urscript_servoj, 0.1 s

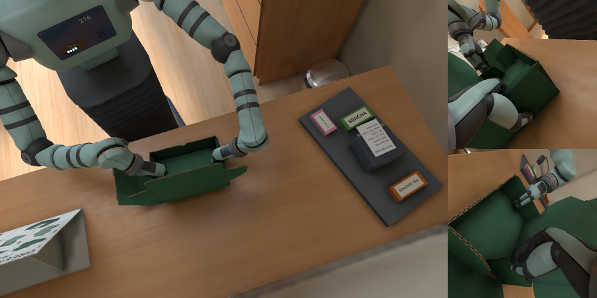R joints 47 20 -36 97 58 -88 14, 532 -16 79, 25 -13 -96, 50 87 1, 8, tips 13 28 104, 17 50 105, 5 49 105. L joints 65 39 -56 49 140 -96 -66, 554 194 24, -2 -4 -100, 29 96 -4, 5, tips 12 -31 103, 14 -48 104, 4 -49 104. Torso joints 248. Base. Camera 842 67 983, -31 15 -94, 51 86 -3
servoj([0.8202, 0.3547, -0.6246, 1.6990, 1.0166, -1.5282, 0.2513]) # right
rq_move(228) # right
set_thumb([0.013, 0.028, 0.104]) # right
set_index([0.017, 0.050, 0.105]) # right
set_middle([0.005, 0.049, 0.105]) # right
servoj([1.1303, 0.6806, -0.9796, 0.8489, 2.4408, -1.6727, -1.1565]) # left
rq_move(238) # left
set_thumb([0.012, -0.031, 0.103]) # left
set_index([0.014, -0.048, 0.104]) # left
set_middle([0.004, -0.049, 0.104]) # left
set_torso([0.248])
set_base([0.000, 0.000, 0.0000])

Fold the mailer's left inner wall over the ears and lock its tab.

servoj([0.8225, 0.4042, -0.6107, 1.7919, 1.1909, -1.6063, 0.2272]) # right
rq_move(164) # right
set_thumb([0.013, 0.018, 0.104]) # right
set_index([0.017, 0.059, 0.105]) # right
set_middle([0.004, 0.059, 0.105]) # right
servoj([1.1296, 0.6819, -0.9797, 0.8523, 2.4392, -1.6704, -1.1557]) # left
rq_move(255) # left
set_thumb([0.016, -0.054, 0.092]) # left
set_index([0.017, -0.032, 0.097]) # left
set_middle([0.004, -0.043, 0.101]) # left
